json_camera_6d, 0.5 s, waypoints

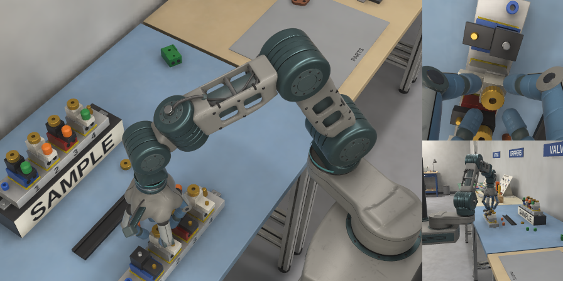R -109 178 1205, 1 64 77, -40 -70 58, 41, tips 0 -30 158, 30 0 158, 0 29 158, -30 0 158. Base. Camera 1149, 0 -64 -77
{"arm": {"position": [-0.109, 0.178, 1.205], "rotation": [-0.915, 0.315, -0.251, -0.402, -0.704, 0.585], "gripper": 0.041, "thumb": [0.000, -0.030, 0.158], "index": [0.030, 0.000, 0.158], "middle": [0.000, 0.029, 0.158], "ring": [-0.030, 0.000, 0.158]}, "base": [0.000, 0.000, 0.000]}

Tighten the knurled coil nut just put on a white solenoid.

{"arm": {"position": [-0.110, 0.179, 1.205], "rotation": [0.043, 0.771, -0.636, -0.999, 0.037, -0.024], "gripper": 0.041, "thumb": [0.000, -0.031, 0.158], "index": [0.030, 0.000, 0.158], "middle": [0.000, 0.030, 0.157], "ring": [-0.030, 0.000, 0.157]}, "base": [0.000, 0.000, 0.000]}
